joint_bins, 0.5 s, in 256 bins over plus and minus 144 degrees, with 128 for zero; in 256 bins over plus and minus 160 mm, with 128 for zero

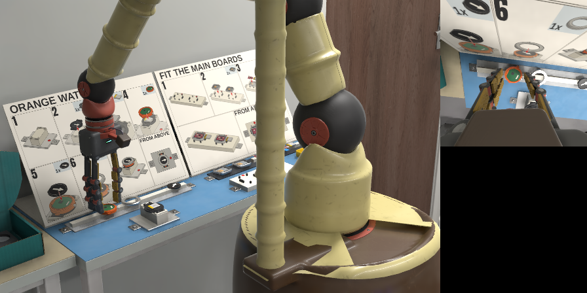R joints -20 21 32 91 0 35 6, 564 191 45, 0 0 -100, 23 -97 0, 53. Torso joints 250. Camera -753 829 721, 75 -56 -36, -60 -80 -2

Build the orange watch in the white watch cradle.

128 128 128 128 128 127 128 102 128
